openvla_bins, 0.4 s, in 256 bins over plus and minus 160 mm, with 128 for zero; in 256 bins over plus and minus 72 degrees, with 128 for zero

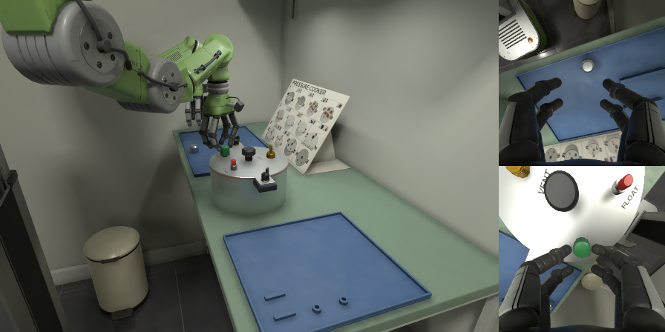R -85 -67 905, 0 91 41, -63 32 -71, 29, tips 18 -22 147, 18 23 146, -18 22 146, -18 -22 146. L -205 -180 1182, 1 91 41, 1 -41 91, 61, tips 19 38 146, 18 -39 147, -18 -39 146, -18 39 146. Base. Camera 465, -1 -91 -41

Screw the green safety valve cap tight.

126 132 118 128 47 93 59 128 128 128 128 128 128 128 128 128 128 128 128 128 128 128 128 128 128 124 128 128 128 128 128 128 128 128 128 128 128 128 128 128 128
